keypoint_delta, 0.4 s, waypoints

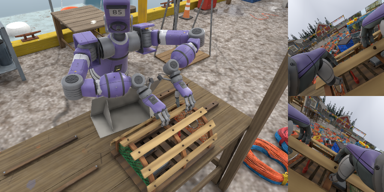R 104 742 711, 24 96 -13, 63 -26 -73, 49, tips 15 16 124, 21 78 125, 4 81 126, -13 79 122. L 221 745 803, 8 96 -26, -59 26 76, 46, tips 15 -16 125, 21 -77 125, 4 -77 125, -13 -78 122. Base. Camera 962, 1 64 77, 100 -2 0

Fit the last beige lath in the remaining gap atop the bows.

R487454510496501506504498496t500495500i500505500m500502499r500505500 L494454517496501502502498496t500502499i500498500m500498500r500498500 B500500500
